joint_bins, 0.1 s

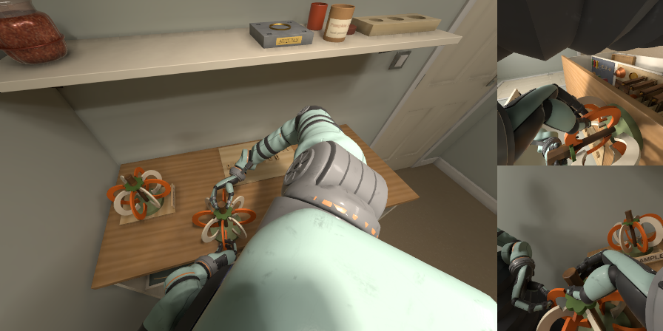R joints 27 72 -75 82 -27 74 100, 278 -278 174, -55 77 -34, 81 58 0, 19, tips 14 24 104, 20 54 106, 4 57 105. L joints 25 8 -77 95 46 -41 -64, 206 -192 116, 52 -52 -68, 72 69 2, 1, tips 11 -30 105, 17 -44 105, 1 -43 105. Torso joints 436. Base. Head -57 49. Camera 35 -67 746, 36 -55 -76, -84 -55 0

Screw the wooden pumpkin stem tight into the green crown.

126 129 129 130 131 125 128 14 128 128 128 128 128 128 128 128 128 128 128 128 128 128 128 128 0 128 128 128 128 128 128 128 128 128 128 128 128 128 128 128
